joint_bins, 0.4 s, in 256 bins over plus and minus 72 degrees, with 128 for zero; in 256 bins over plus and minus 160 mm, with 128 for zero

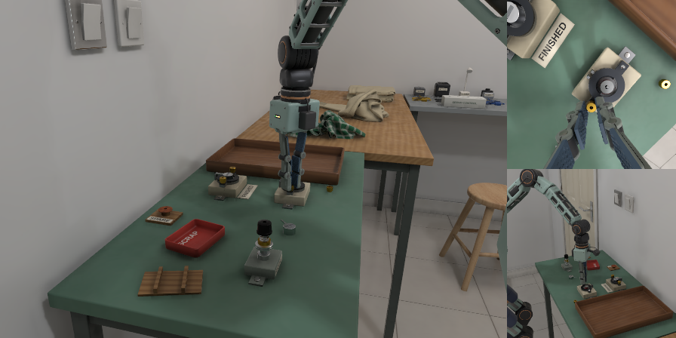R joints 15 43 -23 93 22 48 159, 490 -282 60, 1 1 -100, -46 -89 -1, 16. Torso joints 334. Camera 208 522 388, 40 -85 -34, -90 -43 1

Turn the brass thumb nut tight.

128 128 127 128 129 128 132 17 128
